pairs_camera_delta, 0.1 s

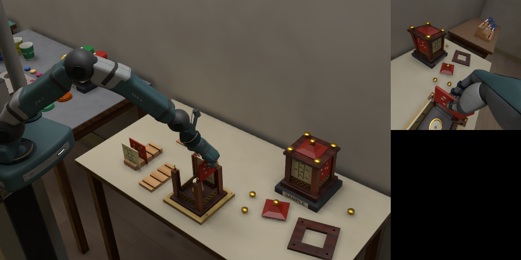R 48 114 1771, 3 45 89, 78 55 -30, 3, tips 15 35 125, 24 53 126, 7 53 125. Base. Camera 1361, -7 -81 -59

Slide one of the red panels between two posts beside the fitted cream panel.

position x=-4 y=+4 z=+9 rotation rx=-0.5 ry=-1.0 rz=-2.0 grip=-2 thumb thumb_x=+0 thumb_y=+5 thumb_z=-1 index index_x=-1 index_y=-3 index_z=-1 middle middle_x=+0 middle_y=-2 middle_z=-1 | base forward=+0 left=+0 turn_left=+0.0
